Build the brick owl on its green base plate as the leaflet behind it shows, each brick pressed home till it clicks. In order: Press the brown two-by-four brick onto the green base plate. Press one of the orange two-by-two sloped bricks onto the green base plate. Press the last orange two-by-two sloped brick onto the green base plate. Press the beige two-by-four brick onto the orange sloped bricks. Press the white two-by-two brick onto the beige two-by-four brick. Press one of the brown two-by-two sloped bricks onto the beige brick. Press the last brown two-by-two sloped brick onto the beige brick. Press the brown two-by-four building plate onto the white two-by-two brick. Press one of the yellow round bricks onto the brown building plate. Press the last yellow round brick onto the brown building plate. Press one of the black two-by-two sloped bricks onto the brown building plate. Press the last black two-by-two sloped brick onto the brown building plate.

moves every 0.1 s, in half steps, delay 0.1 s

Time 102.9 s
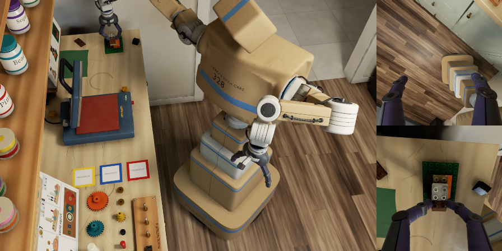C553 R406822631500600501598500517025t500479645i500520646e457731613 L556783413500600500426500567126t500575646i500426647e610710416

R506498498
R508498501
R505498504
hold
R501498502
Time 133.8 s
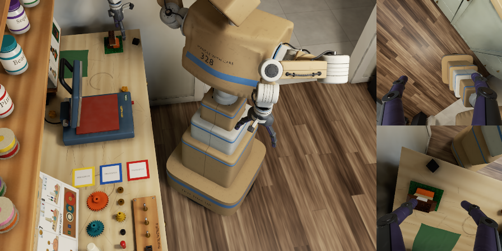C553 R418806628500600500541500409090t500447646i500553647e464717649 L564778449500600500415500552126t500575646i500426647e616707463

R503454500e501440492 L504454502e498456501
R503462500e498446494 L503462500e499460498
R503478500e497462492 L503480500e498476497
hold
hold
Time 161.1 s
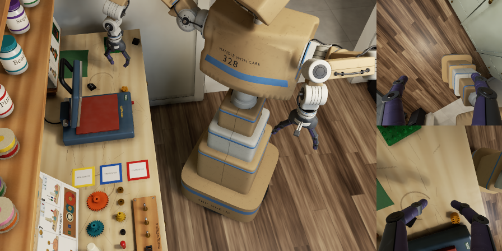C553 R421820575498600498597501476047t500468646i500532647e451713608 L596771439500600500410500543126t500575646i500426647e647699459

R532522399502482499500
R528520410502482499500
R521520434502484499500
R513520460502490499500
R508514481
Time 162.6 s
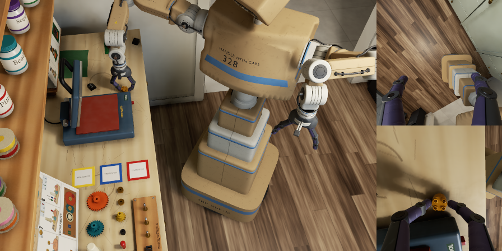C553 R427833554500600500600500491030t500477646i500524647e438734598 L596771439500600500410500543126t500575646i500426647e647699459

Rt500501500i500498500
Rt500512496i500482494
R502494503t500522490i500466484
R502480506t500530484i500457474
R500466513500498500500i500458475
R491458542500496500500t500530485i500457475
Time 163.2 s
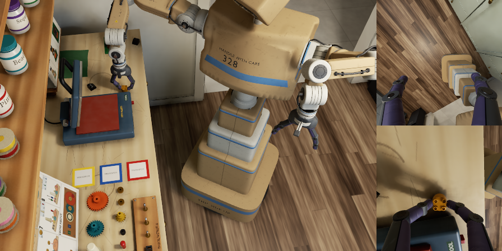C553 R427830555500600500600500491025t500480645i500521646e439730599 L596771439500600500410500543126t500575646i500426647e647699459

R482456573500494500500
R476460595498492501500
R475464604500490500500
R473466605500490500500
R473468605500490500500
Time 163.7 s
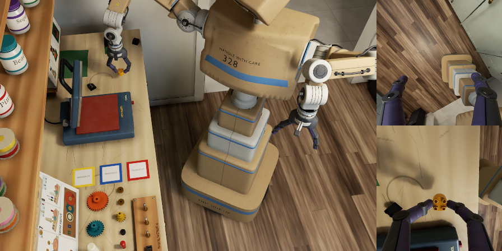C553 R421821578500600500600500499024t500480645i500521646e450712607 L596771439500600500410500543126t500575646i500426647e647699459

R473468605500490500500
R473468607502490499500
R473468605502492499500
R472468603501492502500
R472468606501490502500
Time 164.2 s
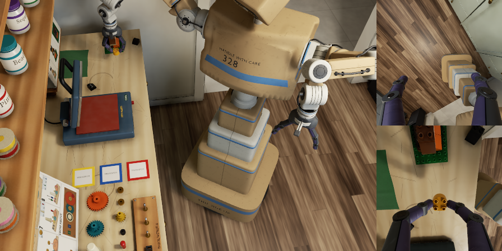C553 R413813606500600500600500507024t500480645i500521646e457706611 L596771439500600500410500543126t500575646i500426647e647699459

R474468602501490502500
R476470598501490502500
R476474592501492502500
R484488572500494500500
R489500546500494500500
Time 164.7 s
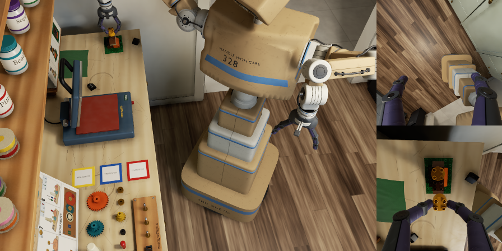C553 R406808631500600499599500516024t500480645i500521646e456709613 L596771439500600500410500543126t500575646i500426647e647699459

R497502522503496500500
R500500507
hold
hold
R502516499
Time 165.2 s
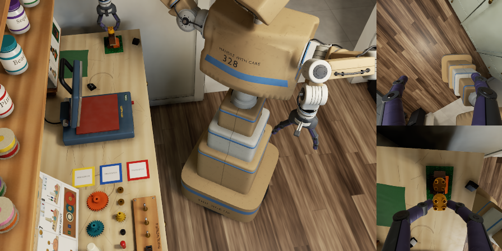C553 R405808633500600500599500517024t500480645i500521646e455711613 L596771439500600500410500543126t500575646i500426647e647699459

R502534499
R500532500
R502518503500498500500
R502508503
R502502503
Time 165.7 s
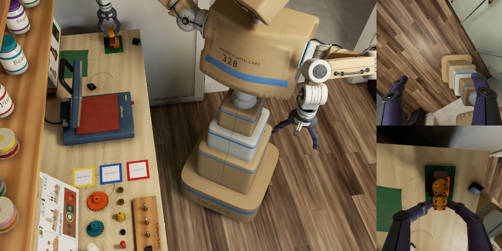C553 R405815633500600500598499518024t500480645i500521646e453715614 L596771439500600500410500543126t500575646i500426647e647699459

R500498503
R500498500
R502498499
R505498496
R506498498
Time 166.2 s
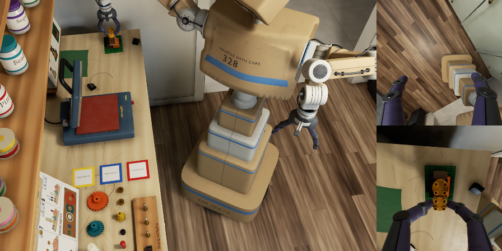C553 R405815633500600501598500518024t500480645i500521646e453715614 L596771439500600500410500543126t500575646i500426647e647699459

R507498502
hold
R502498503
hold
R501500502
R500508500
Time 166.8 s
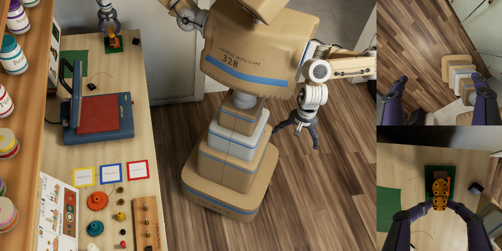C553 R405815633500600500598500518024t500480645i500521646e453715614 L596771439500600500410500543126t500575646i500426647e647699459

R500514500
R503518500
R501518502
R501518502
hold
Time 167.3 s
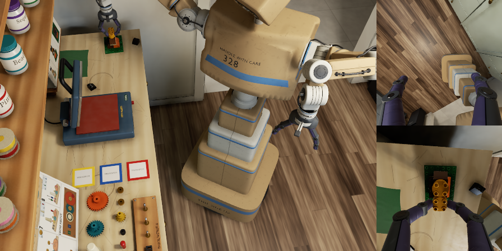C553 R405817633500600501598500518024t500481645i500521646e453716614 L597771439500600500410500543126t500575646i500426647e646699459

hold
R501508502t500523490i500466484
R503498500t500508497i500487496
R501498502t500499500i500501500
R501494502t500497500i500502500
R503482500t500495500i500504500
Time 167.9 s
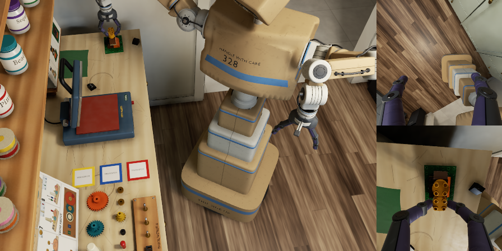C553 R405816633501600500598499518028t500479645i500524646e453716614 L596771439500600500410500543126t500575646i500426647e646699459

R507466502500502500500t500489500i500509500
R526456508500512500500i500509500
R551458515498520501500i500505500
R574480522498528501500
R589508529500532500500t500500501
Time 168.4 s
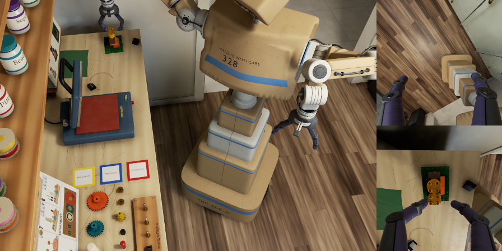C553 R412808635500600500600500508048t500468645i500532646e462707617 L596771439500600500410500543126t500575646i500426647e647699459

R590528530499534498500
R589538529499536498500
R570552523500534500500e537524543
R549564516500532500500
R526560508500526500500
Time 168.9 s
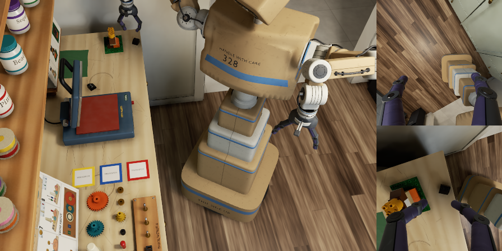C553 R432819642500600500597500477047t500468646i500532646e472711628 L596771439500600500410500543126t500575646i500426647e646699459

R511544504500520500500
R504520502
R503504500
hold
hold
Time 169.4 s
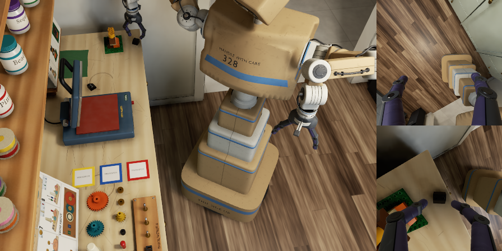C553 R434827642500600500594500465047t500468646i500532646e472715630 L596771439500600500410500543126t500575646i500426647e646699459

R503512500t500505500i500495500
R500526500500502500500
R500528500t500505500
R503522500t500505500i500496500
R504510502t500505500i500496500
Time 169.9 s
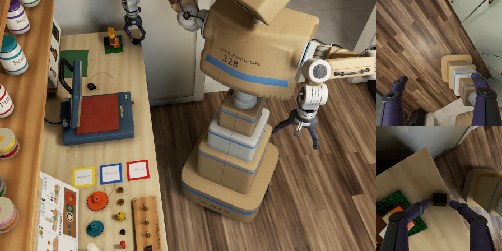C553 R434832642500600499594500465038t500473646i500528646e470719631 L596771439500600500410500543126t500575646i500426647e646699459

Rt500505500i500496500
Rt500505500i500496500
Rt500505500i500496500
Rt500506498i500492498
R503494500t500517493i500475490
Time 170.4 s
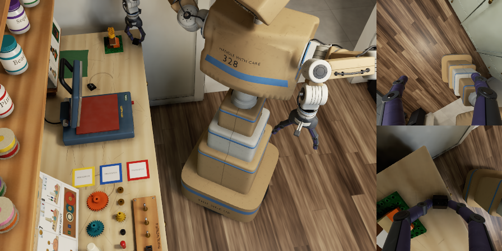C553 R434833642500600500594500465028t500479647i500524647e470720631 L596771439500600500410500543126t500575646i500426647e646699459

R503482500500498500500t500527486i500461479
R500466500500496500500t500529485i500457476
R490444500500488500500t500529485i500457476
R476428501500478500500
R453426500500470500500
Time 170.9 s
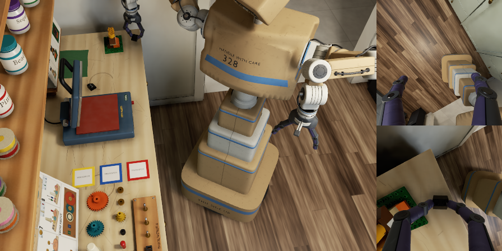C553 R432823642500600500596500473025t500482645i500523646e470712628 L596771439500600500410500543126t500575646i500426647e646699459

R434434502500468500500
R423440500500466500500
R417444499498466501500
R418450501498466501500
R424462502500466500500
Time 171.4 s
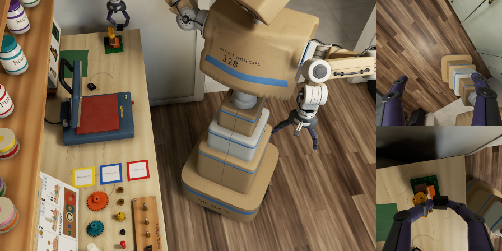C553 R411808642500600500600500503025t500482645i500523646e459711617 L596771439500600500410500543126t500575646i500426647e646699459

R448488501500474500500
R473510500500480503500
R491514502500490503500
hold
hold
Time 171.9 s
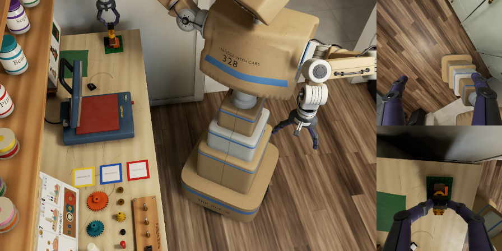C553 R403808642500600500598500518025t500482645i500523646e453715614 L596771439500600500410500543126t500575646i500426647e647699459

hold
R500502500
R500508500
R501508502
R501504502
R501500502
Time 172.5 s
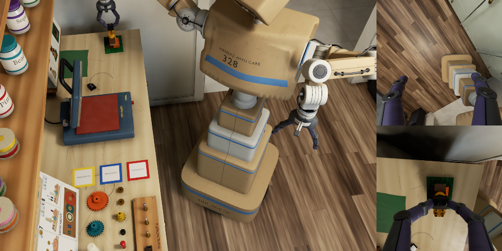C553 R403810642500600500598500518025t500482645i500523646e453717615 L596771439500600500410500543126t500575646i500426647e647699459

R502498499
R502498496
R505498496
hold
R507498502
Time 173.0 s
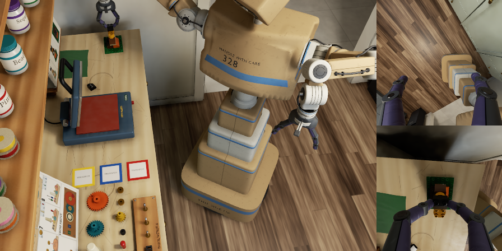C553 R403810642500600500598500518025t500482645i500523646e453716614 L596771439500600500410500543126t500575646i500426647e647699459

R504498505
R502498506
R501498502
R502502499
R502508499
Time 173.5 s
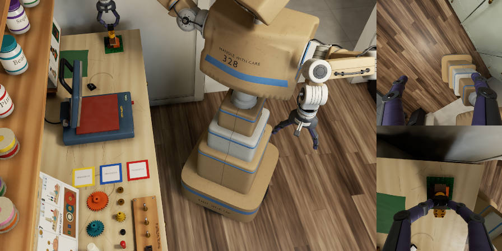C553 R403810642500600500598500518025t500482645i500523646e453717615 L596771439500600500410500543126t500575646i500426647e647699459

R502514499
R502520499
R503520500
hold
Ri500458478
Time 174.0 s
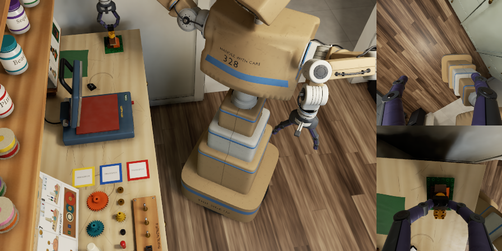C553 R403812642499600500598501518024t500482645i500523645e452718615 L597771439500600500410500543126t500575646i500426647e646699459

R502518499
hold
R502516499t500522490i500467485
R502508499t500508497i500488497
R502500499t500499500i500501500
R502498499t500497500i500502500
R503494500t500495500i500504500
R503480500t500488501i500508501
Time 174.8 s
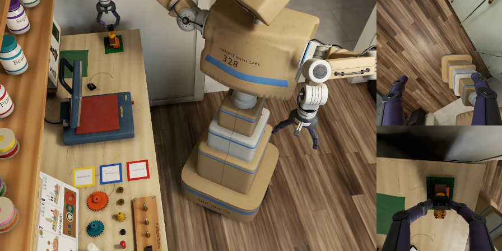C553 R403812642500600500598500518030t500479645i500526646e453718615 L596771439500600500410500543126t500575646i500426647e646699459

R503462498500502500500t500489501i500509501
R501454474500510500500i500504501
R493458448500520500500
R487484422500528500500
R484510408500532500500
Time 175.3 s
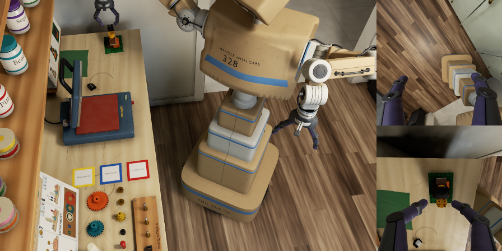C553 R402803634500600500600500509048t500468646i500532647e454711611 L596771439500600500410500543126t500575646i500426647e646699459

R482524402500534500500
R482526402500534500500
R483528400498534501500
R484526402498532501500
R484526402498532501500
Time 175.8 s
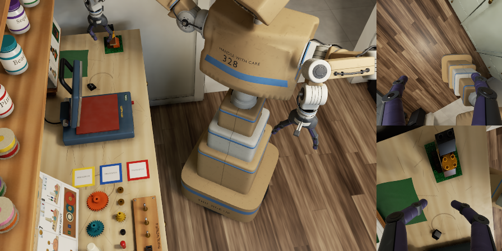C553 R396810608500600501597501478048t500468646i500532647e448714605 L596771439500600500410500543126t500575646i500426647e647699459

R484526402499534498500
R482526402500534500500
R482526402498532501500
R483526400498532501500
R484524405498534501500
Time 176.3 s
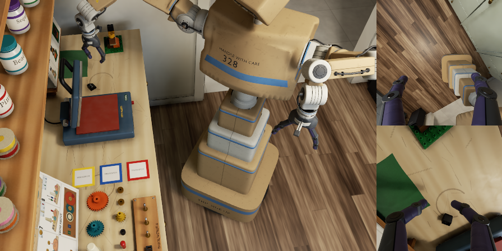C553 R391818582500600500586500449048t500468646i500532647e439724594 L596771439500600500410500543126t500575646i500426647e647699459

R484524408498534501500
R486524414498532501500
R491526434498526501500
R497524460498518501500
R500512483
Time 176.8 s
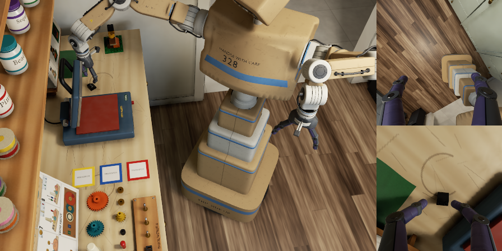C553 R387826561500600501569500428048t500468646i500532647e434730579 L596771439500600500410500543126t500575646i500426647e647699459

R501502494498502501500
hold
R503496500498500501500
hold
hold
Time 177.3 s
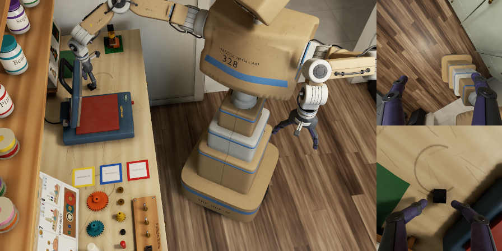C553 R387827559500600500567500426048t500468646i500532647e434731579 L596771439500600500410500543126t500575646i500426647e647699459

hold
hold
R504494502
R505494504
hold
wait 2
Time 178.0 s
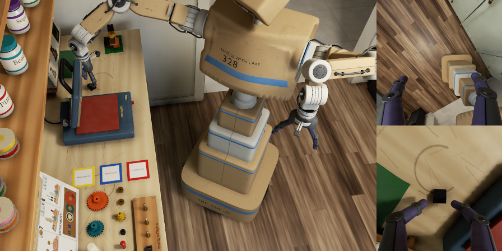C553 R387827559500600500567500426048t500468646i500532647e434731579 L596771439500600500410500543126t500575646i500426647e647699459

R503510500t500505500i500495500
R504524499500502500500
R503526500t500505500i500495500
R503520500t500505500i500495500
R503508500t500505500i500495500
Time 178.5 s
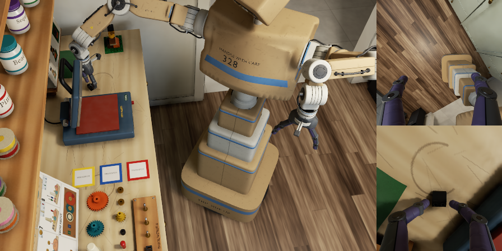C553 R387832559500600500567500425038t500473646i500527647e433734578 L596771439500600500410500543126t500575646i500426647e647699459

Rt500505500i500495500
Rt500505500i500495500
R504496502t500505500i500495500
Rt500510496i500484494
R504494502t500521491i500468485
R504482505500498500500t500530484i500457474
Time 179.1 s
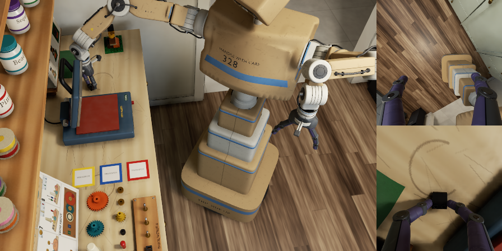C553 R387833559500600500567500426027t500479646i500522647e433734578 L596771439500600500410500543126t500575646i500426647e647699459

R506466511500496500500t500529485i500458476
R512454536500486500500t500529485i500458476
R518452564500476500500
R524458582500470500500
R528460589500466500500e526468568
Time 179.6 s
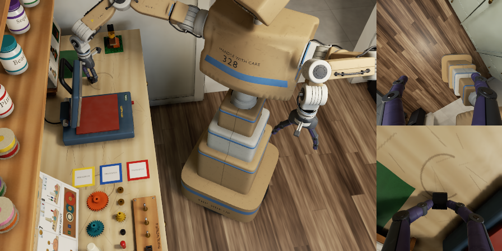C553 R389824568500600500575500434025t500480645i500521646e436729591 L596771439500600500410500543126t500575646i500426647e647699459

R528462591503464500500e530460557
R530460597503462500500e534452549
R531462599502462499500
R531462602502462499500
R528460601500462500500
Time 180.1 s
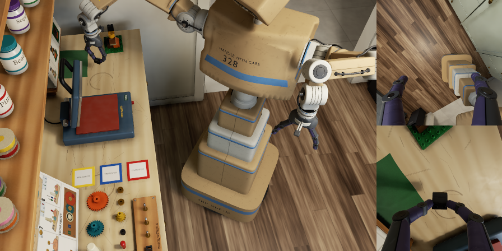C553 R395815593500600500593500463025t500480645i500521646e446717605 L596771439500600500410500543126t500575646i500426647e647699459

R527460600500462500500
R527460597502462499500
R528460599502462499500
R528464594500464500500
R527468590500464500500
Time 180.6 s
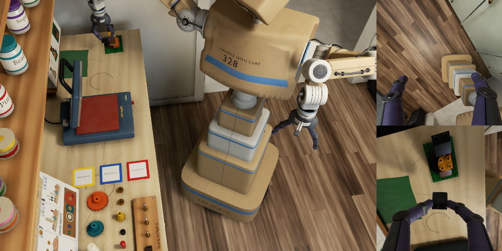C553 R402806619500600500600500497025t500480645i500521646e455708611 L596771439500600500410500543126t500575646i500426647e647699459

R521480572502468499500
R514494549502476499500
R506500525502486499500
R504500509
hold
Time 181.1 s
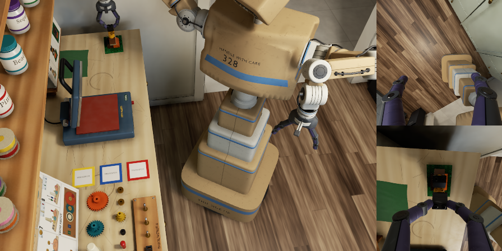C553 R405803632501600500598499518025t500480645i500521646e457708612 L596771439500600500410500543126t500575646i500426647e646699459

hold
R503496500
hold
R502496499498500501500
R502498499
hold
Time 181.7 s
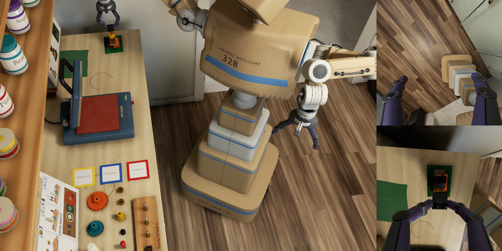C553 R405803632500600500598500518025t500480645i500521646e457708612 L596771439500600500410500543126t500575646i500426647e647699459

hold
hold
R502516499
R502532499
R501530502
R501516504
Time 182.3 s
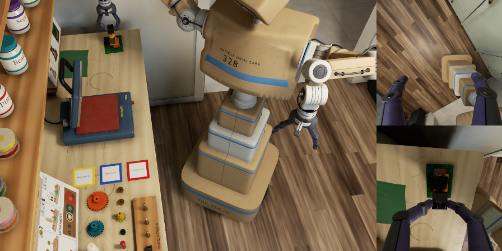C553 R405809632500600499598500518025t500480645i500521646e455711613 L596771439500600500410500543126t500575646i500426647e647699459

R502508506
hold
R501500502
R500498500
R500498497
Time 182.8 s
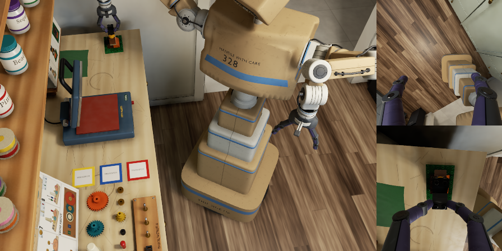C553 R405810632500600500598500518025t500480645i500521646e455712613 L596771439500600500410500543126t500575646i500426647e647699459

R505498496
R507498500
R507498502
R504498505
hold
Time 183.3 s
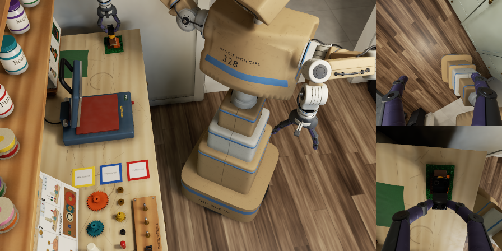C553 R405810632500600500598500518025t500480645i500521646e455712614 L596771439500600500410500543126t500575646i500426647e647699459

hold
R500502500
R502508499
R502514499
R503520500
R501520502
